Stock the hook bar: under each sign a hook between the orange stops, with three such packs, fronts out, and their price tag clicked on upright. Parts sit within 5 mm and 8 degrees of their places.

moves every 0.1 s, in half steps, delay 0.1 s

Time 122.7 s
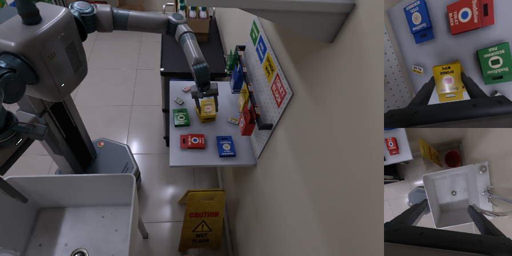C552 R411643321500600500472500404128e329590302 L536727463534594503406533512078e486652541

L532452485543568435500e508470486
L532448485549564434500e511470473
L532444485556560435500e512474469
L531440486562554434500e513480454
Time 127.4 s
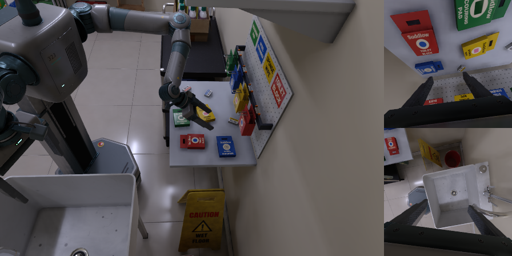C552 R411643321500600500472500404128e329590302 L531718432563577504495498600094e492640509

L400550437494502572500
L425538456493502551500
L454528477497502530500
L479516491
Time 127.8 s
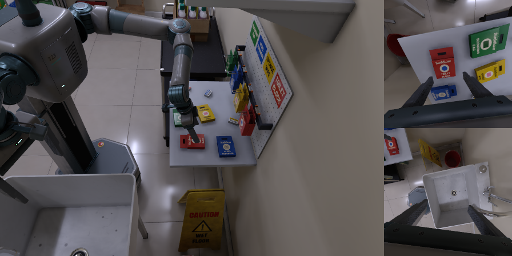C552 R411643321500600500472500404128e329590302 L516726421530595501497500600094e491644504

hold
hold
hold
hold
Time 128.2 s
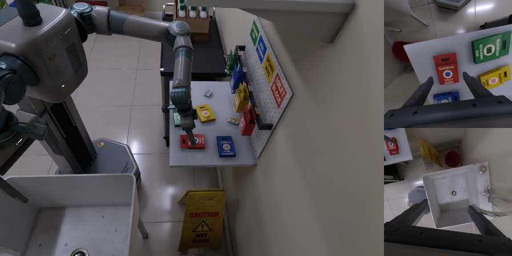C552 R411643321500600500472500404128e329590302 L515728421526597501497500600094e491645504

L503512502
L506526502
L512546501
L513558500
L513556503
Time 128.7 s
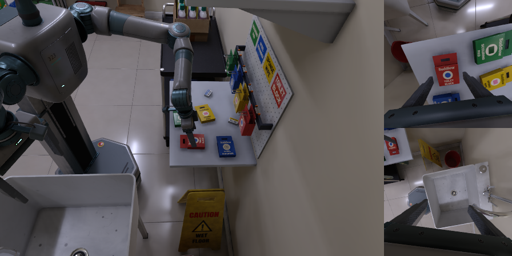C552 R411643321500600500472500404128e329590302 L516732420526597501497500600094e491649503

L510546503
L508526503
hold
hold
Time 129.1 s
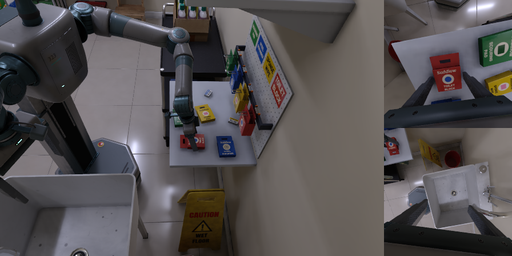C552 R411643321500600500472500404128e329590302 L518740420526597501497500600094e490653502

L499498502500500500482
hold
hold
hold
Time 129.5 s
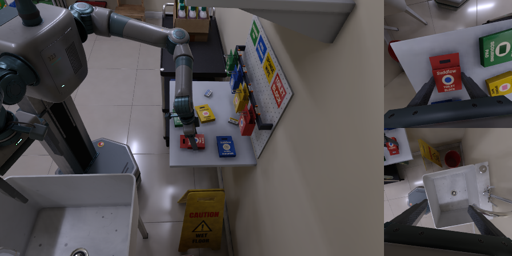C552 R411643321500600500472500404128e329590302 L518740420526597501497500600078e490653502

L499498502500500500497
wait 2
L500494503498498499500
L500488503497494498500
L506474502495482493500
L512464501491468488500
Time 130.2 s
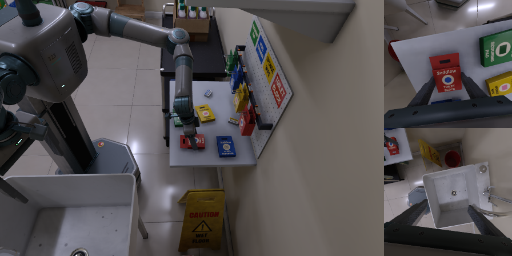C552 R411643321500600500472500404128e329590302 L518739420527596501496501600078e490652502

L521456499484448482500e501486496
L528456499476432476500e501492493
L534456499469420471500
L537458498465416467500
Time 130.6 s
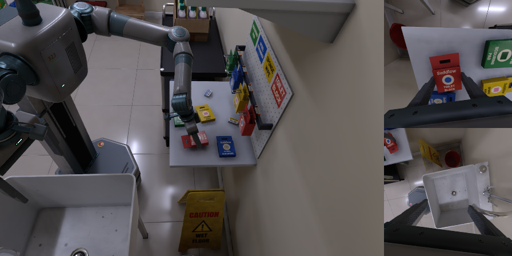C552 R411643321500600500472500404128e329590302 L522733420536593501468511594078e490650502

L537458498460416466500
L537456498456416465500
L535456497452418467500
L532458498449420468500
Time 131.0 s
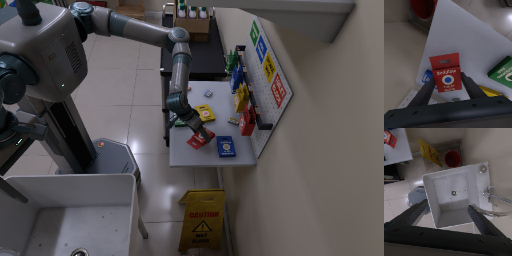C552 R411643321500600500472500404128e329590302 L528726419552586502434539564078e490654502

L530460498445424467500
L530460498443426466500
L528462497439428465500
L530462498436430465500e489544489
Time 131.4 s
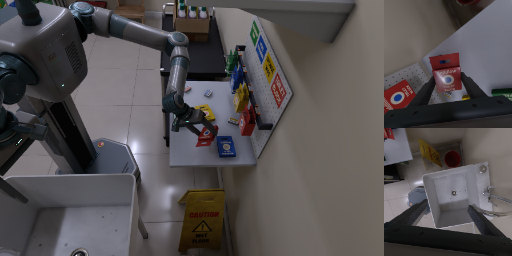C552 R411643321500600500472500404128e329590302 L533720419565576503425564517078e489660501

L527462498433434465500e487546490
L527460498432438464500e486546489
L525460497427440463500e483552489
L525458497424444464500
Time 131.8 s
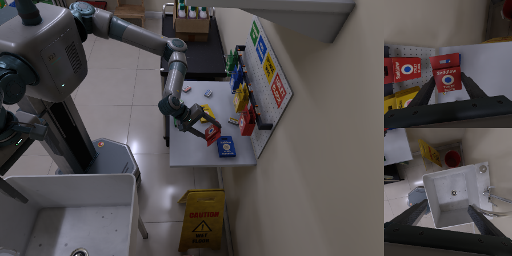C552 R411643321500600500472500404128e329590302 L538714418578563504442574465078e486668500

L528456497422448464500
L531450496422452464500
L534444496419454464500
L537438496417458463500e480542484
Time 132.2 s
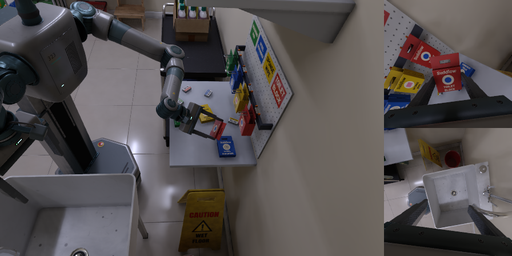C552 R411643321500600500472500404128e329590302 L542708417586550504469561427078e484674499

L538436494416462465500e482536484
L539438495420468465500e484530485
L541446497434476471500
L540458498449484478500
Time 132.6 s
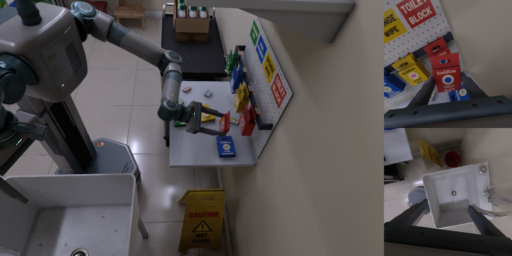C552 R411643321500600500472500404128e329590302 L549698416594535505497524403078e481680497

L531472499468490485500
L520486503
L510494503
hold
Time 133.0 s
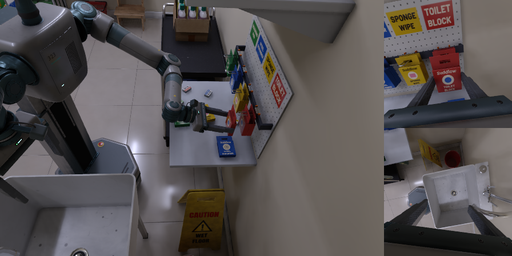C552 R411643321500600500472500404128e329590302 L555693415596526506506501400078e480683495

L500496503498500499500
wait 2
L498498503
L503498502
L510498503
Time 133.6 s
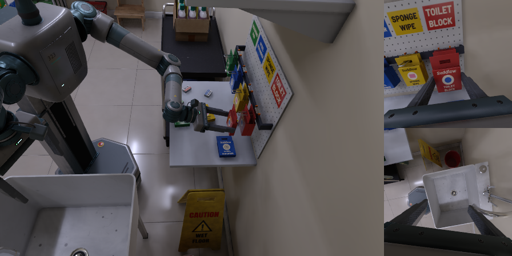C552 R411643321500600500472500404128e329590302 L555693415596526506506500400078e480683496

L522498504
L535496504
L536498506
L533500506
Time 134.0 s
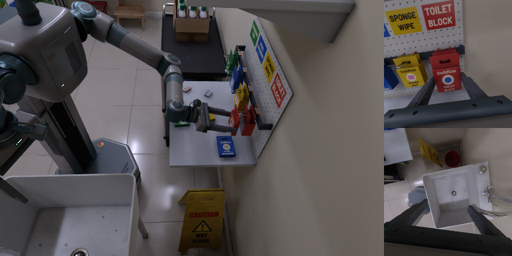C552 R411643321500600500472500404128e329590302 L559693415596526506506500400078e480682495

L522502504
hold
L503498502
hold
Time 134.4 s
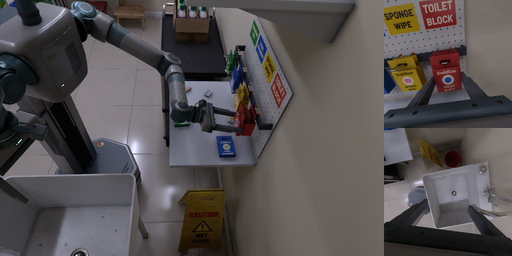C552 R411643321500600500472500404128e329590302 L563693416596526506506500400078e480682495

hold
L498498503500500500516
hold
hold
hold
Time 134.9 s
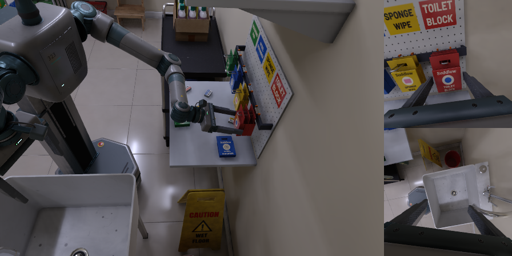C552 R411643321500600500472500404128e329590302 L563693416596526506506500400094e480681495

L496498502
L493498502
L483506502498500509500e502496501
L472520501498500522500
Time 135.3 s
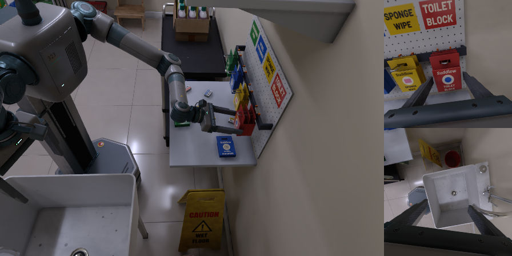C552 R411643321500600500472500404128e329590302 L563693416596526506506500400094e480682495

L464540500498500542500
L460564496496500563500
L457582494494500579500e500488467
L452590490494500589500
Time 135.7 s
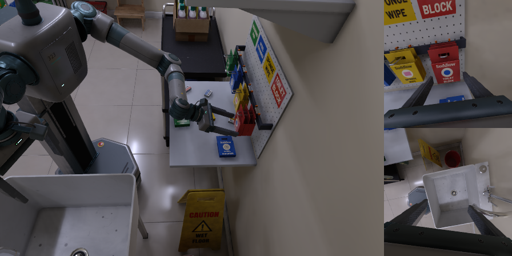C552 R411643321500600500472500404128e329590302 L557701415587548506506500400094e480681493

L450592486493498593500
L451590485494498595500
L455584483493500586500
L465576483494500572500
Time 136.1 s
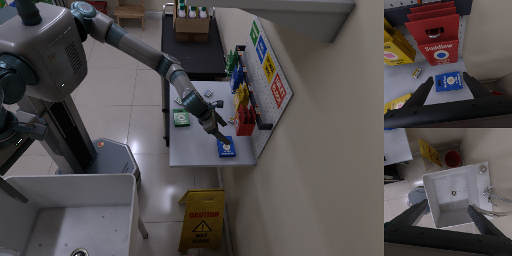C552 R411643321500600500472500404128e329590302 L551716413552585504508500400094e480677484

L476560489495500549503
L487540495496500528500
L494520501499500512500
L498508503499500504500
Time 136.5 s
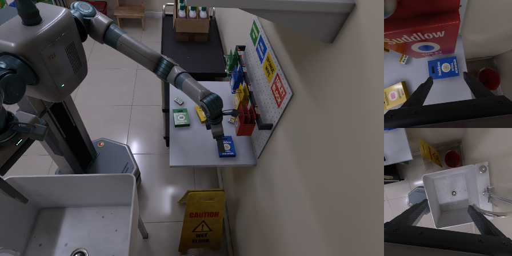C552 R411643320500600500472500404128e329590302 L547726411527596502508500400097e479674477

L499500502
hold
hold
hold
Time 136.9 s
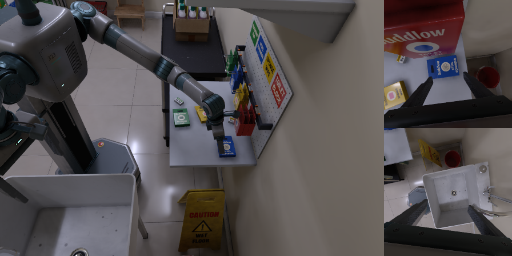C552 R411643321500600500472500404128e329590302 L547727411526597502507500400097e479674477

hold
hold
L502510504
L506524505
L509540505500498500500
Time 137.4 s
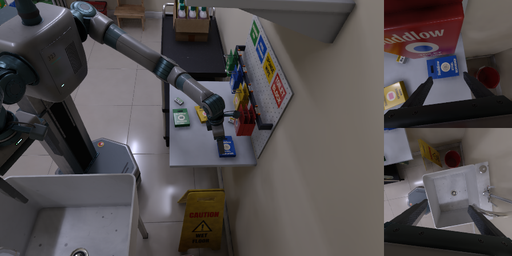C552 R411643321500600500472500404128e329590302 L547728411526597502507500400097e478674477

L513550505
L513548503
L510538503
L505522504
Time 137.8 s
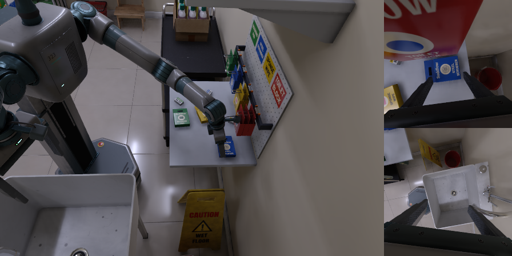C552 R411643321500600500472500404128e329590302 L550735411525597502508500400097e477675475

hold
hold
L498500503500500500484
hold
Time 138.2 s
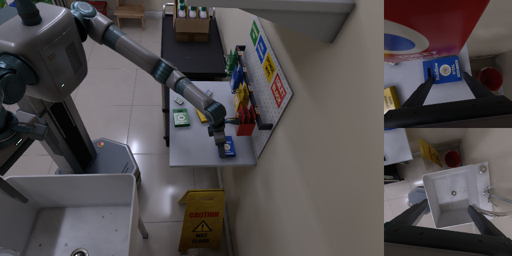C552 R411643321500600500472500404128e329590302 L550738411526597502508500400095e477676474

hold
hold
hold
L498498503498500499497
hold
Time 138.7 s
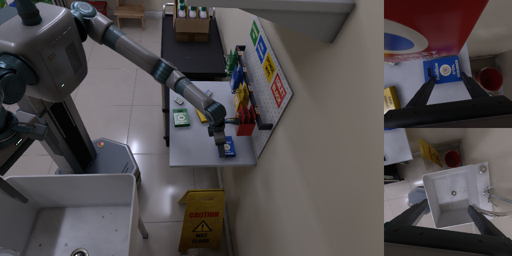C552 R411643321500600500472500404128e329590302 L550738411526597502508500400083e477676474

hold
L498498503500500500500
hold
L499498502
hold
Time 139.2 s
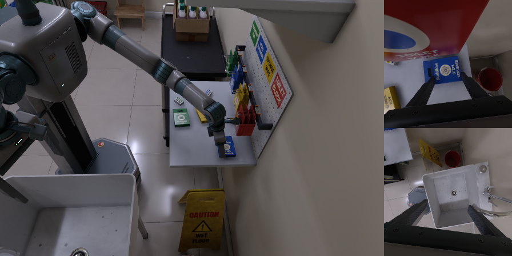C552 R411643321500600500472500404128e329590302 L550738411526597502508500400083e477676474

hold
hold
L498492506498502499500
L497486510500504497500
L489476530503514490500
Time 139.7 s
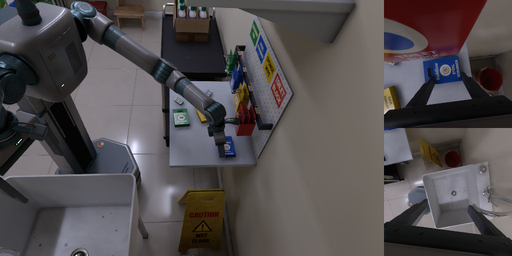C552 R411643321500600500472500404128e329590302 L550737411526597502508500400083e477677475

L480468548504526482500e514538592
L472466572508536473500e513550632
L463466586510544467500
L457468596513550464500
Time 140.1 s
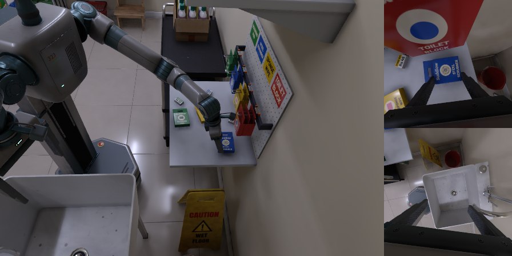C552 R411643321500600500472500404128e329590302 L547733418536593500494503400083e479684494

L452468610519556456500
L449464623525562451500
L452458625533564445500
L463452621539564441500
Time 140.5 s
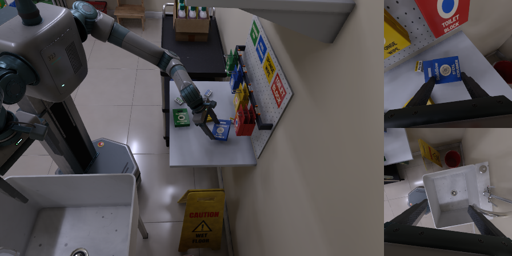C552 R411643321500600500472500404128e329590302 L540727436558581495466518408083e477689523

L482446608544562438500
L497442594551558436500e482458636
L510436587555552434500e482450620
L518430588557546433500
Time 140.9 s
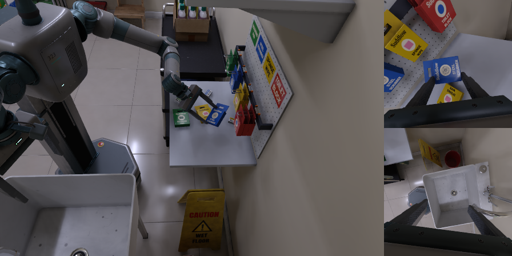C552 R411643321500600500472500404128e329590302 L538719453580559489451554432083e474683547

L521422600559540432500
L522416614562534431500
L524414625563528430500
L526414629562522431500e447442616
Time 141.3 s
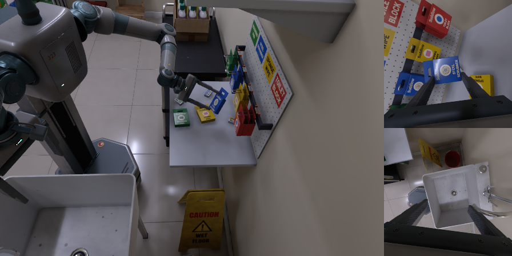C552 R411643321500600500472500404128e329590302 L541708466593533484463585462083e470677561

L526426612554514441500
L529440589541508454500
L527460557526504470500
L521478532
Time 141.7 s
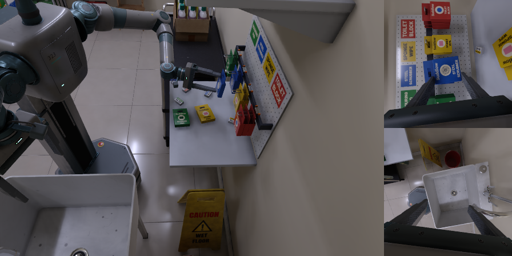C552 R411643321500600500472500404128e329590302 L546695486598504481495600496083e461668580

hold
L503496505501500498500
hold
L499496502
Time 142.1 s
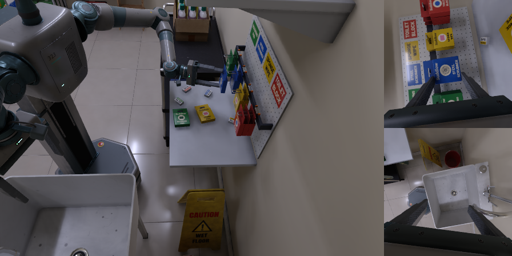C552 R411643321500600500472500404128e329590302 L548693489598500480500600500083e460667580

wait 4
L497498500
hold
hold
L516498500
L530498501
L543500501
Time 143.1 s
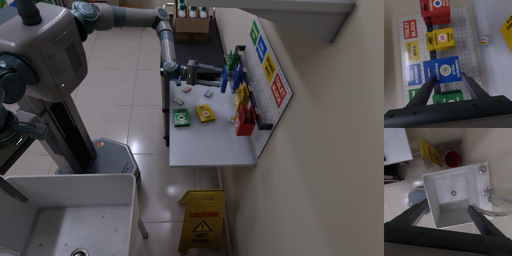C552 R411643321500600500472500404128e329590302 L549693489598500480500600500083e461667580

L543502503
L530502503
hold
hold
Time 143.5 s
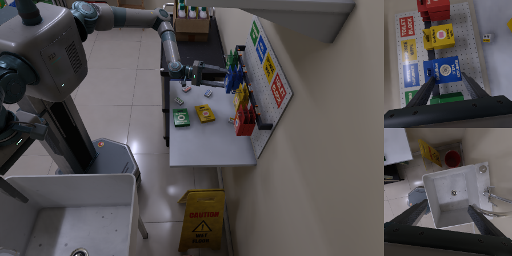C552 R411643321500600500472500404128e329590302 L556694489598500480500600500083e462668579

hold
hold
L499498502500500500514
hold
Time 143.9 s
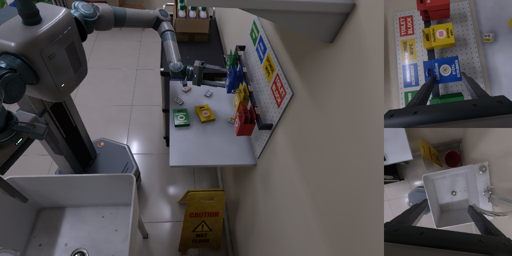C552 R411643321500600500472500404128e329590302 L556694489598500480500600500097e462668578

hold
hold
L497498500
L493498499
L484502498500500503500
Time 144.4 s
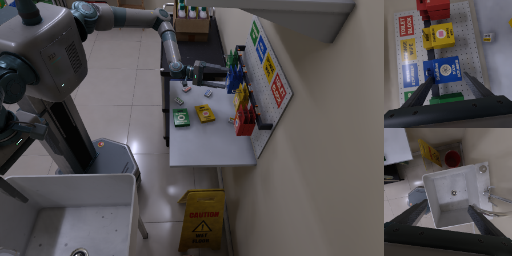C552 R411643321500600500472500404128e329590302 L556694489598500480500600500097e462668578

L469510488499500514500
L453522476497500530500e511480496
L442536454494498553500
L434552438492496572500
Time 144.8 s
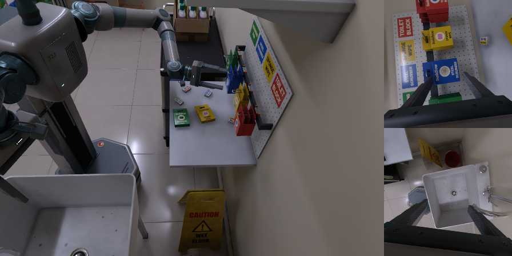C552 R411643321500600500472500404128e329590302 L552695487598506480494600499097e462667579

L439566429492492585500
L443578430492488591500
L457588438494484595500
L467592451496482599500e560466417
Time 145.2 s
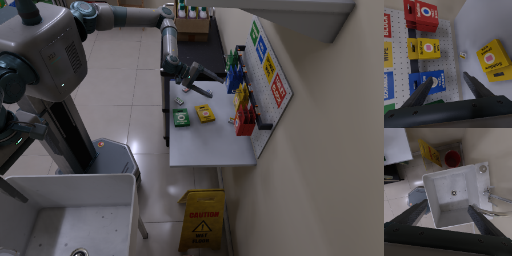C552 R411643321500600500472500404128e329590302 L542707476585550483448585492097e472661568

L471584462498478600500e558462413
L469568471499474598500
L464550472503472596500
L460536474506470593500
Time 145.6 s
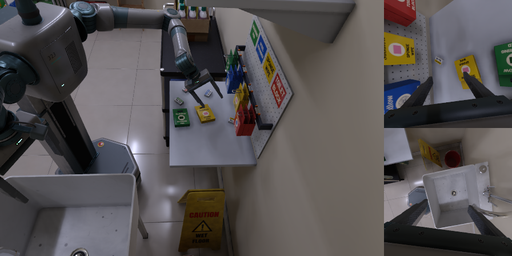C552 R411643321500600500472500404128e329590302 L539721470548587491413546482097e481656554

L460528476507474582500
L466526481508480565500
L476522489505486542500
L485518496
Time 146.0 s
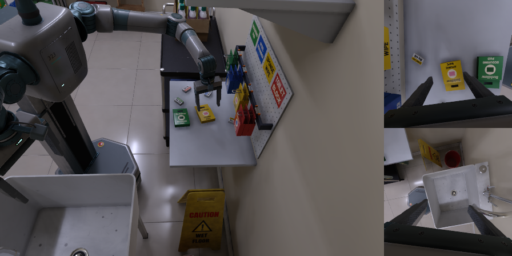C552 R411643321500600500472500404128e329590302 L534725466510599498405509471097e485655542

L492510501501496508500
hold
hold
hold
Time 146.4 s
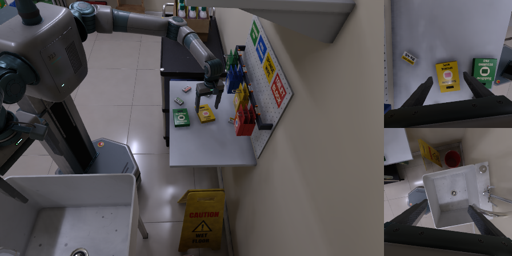C552 R411643321500600500472500404128e329590302 L532728465500600500405500468097e486656537

L499514502
L499530502
L498550503
L499562504500500500500
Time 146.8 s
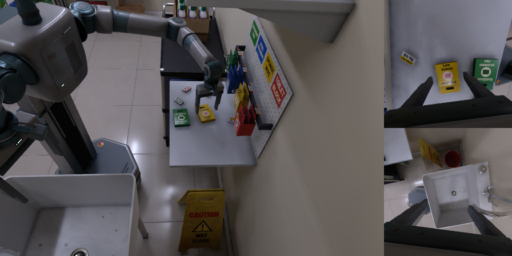C552 R411643321500600500472500404128e329590302 L532732465500600500405500468097e486658537

L498560503
L499548502
L499530502
hold
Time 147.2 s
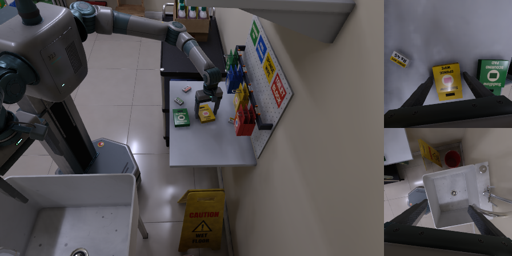C552 R411643321500600500472500404128e329590302 L532740465500600500405500468097e485663536

hold
L498500503500500500479
L498498503
hold
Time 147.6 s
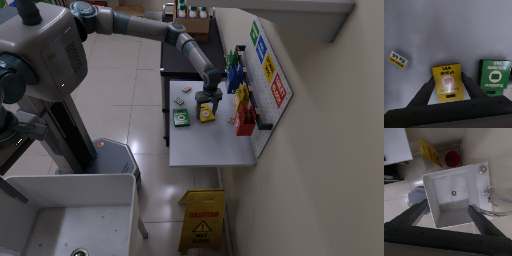C552 R411643321500600500472500404128e329590302 L532741465500600500405500468079e485663536

hold
L499498502500500500497
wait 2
L499492502498502499500
L502486501501506496500
L508472496501516486500e505480504
L515460491504532472500
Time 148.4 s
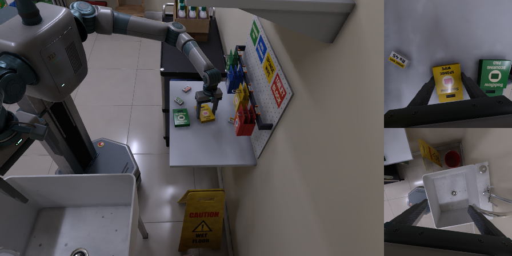C552 R411643321500600500472500404128e329590302 L532740465501600500405501470078e485662536

L524452486509550456500
L529450479515564446500
L533450475524572440500
L537448473532574436500
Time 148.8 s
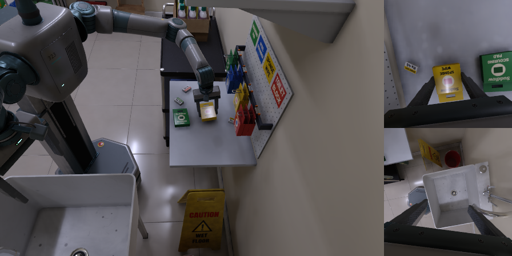C552 R411643321500600500472500404128e329590302 L536733462525597502403525497078e486657539

L537446473538572436500
L534444473543570435500
L529446479551566436500e511472473
L525448484559560434500e513472464
